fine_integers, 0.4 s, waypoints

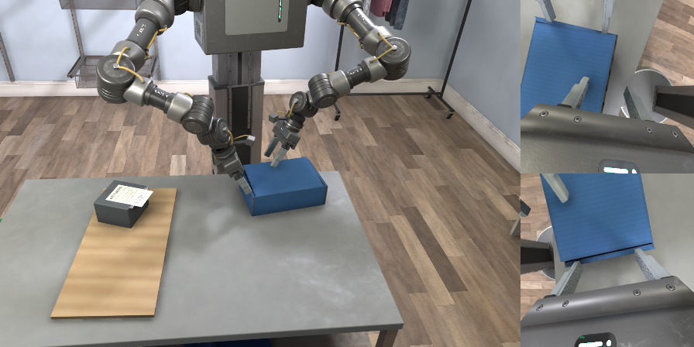R 442 -136 84, 2 44 -90, 100 -4 0, 94. L 368 -16 101, 5 -51 -86, -100 4 -8, 64. Base. Camera 1484 -459 876, -77 28 -57, 32 95 4
44227,-13606,8438,-20148,-19290,-4639,9435,36846,-1604,10056,18890,-20012,5914,6412,0,0,0

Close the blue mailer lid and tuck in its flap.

44174,-14111,9082,-20239,-19363,-4497,9456,36744,-1310,9788,18859,-19619,5074,6385,4,-1,0
